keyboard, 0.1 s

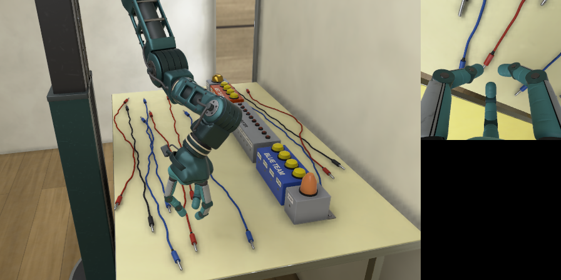R -47 546 728, 0 100 0, 97 0 22, 27, tips 0 -22 153, 19 11 152, -19 11 152. Base. Camera 1417, 0 45 89, 100 1 0

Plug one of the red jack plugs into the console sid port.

> f9 x1
